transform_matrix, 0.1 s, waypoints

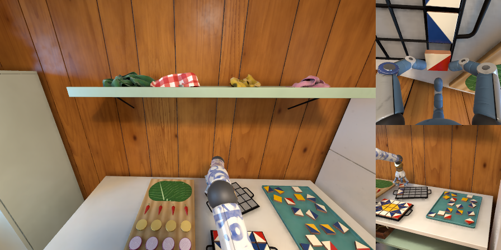R 731 30 55, 21 9 -97, 5 99 10, 41, tips 0 -34 134, 25 16 134, -19 11 131. Base. Camera 33 154 768, 93 3 -35, 4 -100 0
matrix: -0.975 0.049 0.215 0.731 0.069 0.994 0.086 0.030 -0.209 0.099 -0.973 0.055; gripper: 0.041; thumb: 0.000 -0.034 0.134; index: 0.025 0.016 0.134; middle: -0.019 0.011 0.131
base: 0.000 0.000 0.000

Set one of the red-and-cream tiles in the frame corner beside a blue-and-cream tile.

matrix: -0.975 0.048 0.218 0.731 0.068 0.994 0.086 0.032 -0.213 0.099 -0.972 0.054; gripper: 0.026; thumb: 0.000 -0.029 0.132; index: 0.020 0.008 0.131; middle: -0.018 0.011 0.130
base: 0.000 0.001 0.000
